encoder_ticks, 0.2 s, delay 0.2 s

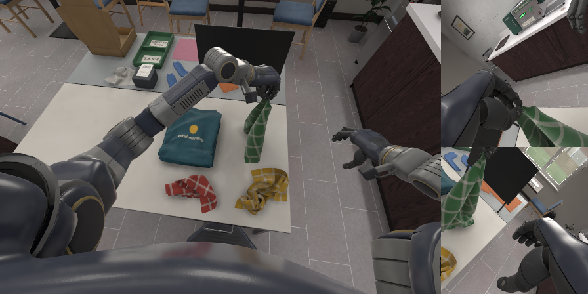R joints 95 99 -122 120 48 -13 38, 402 -328 1171, 17 4 -99, 95 26 17, 73, tips 15 3 124, 21 90 125, 4 90 125, -12 92 122, -27 91 109. L joints 13 52 -57 79 56 -56 -14, 560 -89 1209, 16 -24 -96, -48 83 -29, 0, tips 16 -44 122, 21 -56 125, 5 -51 123, -12 -50 122, -28 -51 110. Torso joints 839. Base. Head 8 62. Camera 98 7 1681, 46 7 -88, 14 -99 0
3131,3171,655,3409,2599,1900,2482,73,15,3,124,21,90,125,4,90,125,-12,92,122,-27,91,109,2195,2645,1403,2952,2680,1415,1883,0,16,-44,122,21,-56,125,5,-51,123,-12,-50,122,-28,-51,110,839,0,0,2048,2140,2752

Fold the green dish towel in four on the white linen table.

3131,3173,655,3409,2600,1901,2482,73,15,2,124,21,90,125,4,90,125,-12,92,122,-28,92,108,2228,2651,1438,3054,2624,1387,1990,0,17,-54,118,20,-47,122,5,-50,123,-12,-50,122,-28,-51,110,839,0,0,2048,2140,2752
